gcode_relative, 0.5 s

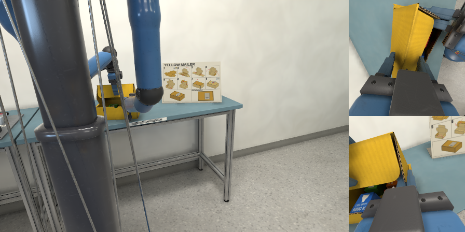R 568 -107 953, 99 -5 -15, -5 -100 -4, 6. L 570 -5 1015, 30 0 -95, -95 1 -30, 62. Base. Camera -713 -252 1302, 94 -6 -34, -8 -100 -4

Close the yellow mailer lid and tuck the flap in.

T1 G91 G1 X-49.7 Y2.5 Z8.0 A0.0 B0.0 C0.0 S20.0
T2 G91 G1 X0.4 Y0.8 Z-0.7 A0.1 B-1.2 C-0.6 S49.9
